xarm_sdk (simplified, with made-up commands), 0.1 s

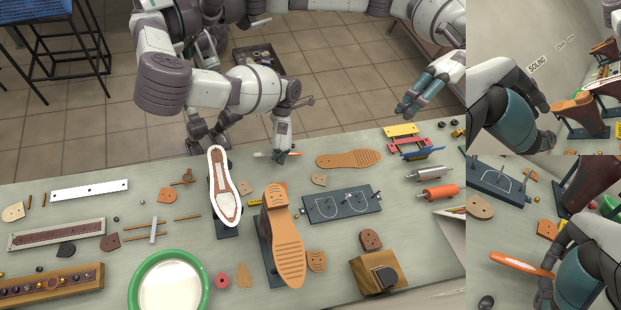R 647 14 19, 4 -5 -100, 80 -59 6, 2, tips 23 40 134, 27 69 136, 9 56 79. L 829 205 383, 11 -53 -84, -20 82 -54, 31, tips 22 -32 153, 30 -83 155, 6 -83 155. Base. Camera 1012 -409 909, -43 27 -86, 48 88 3
right.set_servo_cartesian([647.4, 13.9, 19.5, 176.3, 0.8, 53.5])
right.set_gripper_position(11)
right.move_thumb(22.8, 40.3, 133.7)
right.move_index(27.4, 68.8, 135.8)
right.move_middle(8.7, 55.9, 79.0)
left.set_servo_cartesian([828.7, 205.1, 383.1, -147.6, -1.1, -166.7])
left.set_gripper_position(218)
left.move_thumb(21.7, -32.3, 153.5)
left.move_index(29.5, -83.0, 154.9)
left.move_middle(5.5, -83.5, 154.8)
base.move(0.0, 0.0, 0.0)

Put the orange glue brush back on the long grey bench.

right.set_servo_cartesian([647.4, 14.2, 19.8, 176.4, 0.8, 53.5])
right.set_gripper_position(4)
right.move_thumb(23.8, 46.3, 131.6)
right.move_index(28.2, 64.0, 133.5)
right.move_middle(8.7, 55.1, 78.7)
left.set_servo_cartesian([828.4, 204.6, 383.5, -147.6, -1.0, -166.7])
left.move_thumb(21.4, -32.1, 153.4)
left.move_index(29.5, -82.9, 154.9)
left.move_middle(5.5, -83.6, 154.7)
base.move(-0.1, -0.1, 0.0)
